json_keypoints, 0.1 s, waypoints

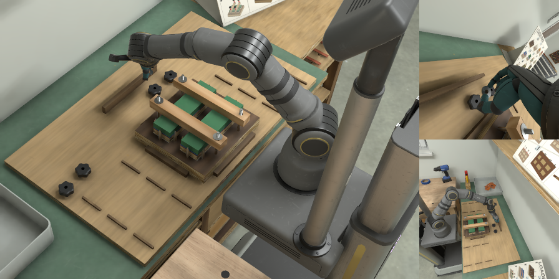R 559 -2 100, 1 1 -100, 41 -91 0, 11, tips 14 21 91, 15 53 92, 5 37 56. Base. Camera -244 928 1326, 34 -53 -78, -80 -59 6
{"arm": {"points": [558.3, -2.2, 219.7, 553.1, 12.7, 99.8, 565.9, -15.7, 99.7], "thumb": [14.4, 20.8, 90.5], "index": [14.8, 52.5, 91.6], "middle": [5.2, 36.6, 56.5]}, "base": [0.0, 0.0, 0.000]}

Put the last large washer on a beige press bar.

{"arm": {"points": [520.7, -5.0, 248.1, 511.4, 5.4, 128.1, 530.5, -14.2, 128.1], "thumb": [14.1, 22.0, 89.6], "index": [15.7, 49.0, 90.4], "middle": [5.2, 37.5, 55.6]}, "base": [0.3, 0.1, 0.000]}
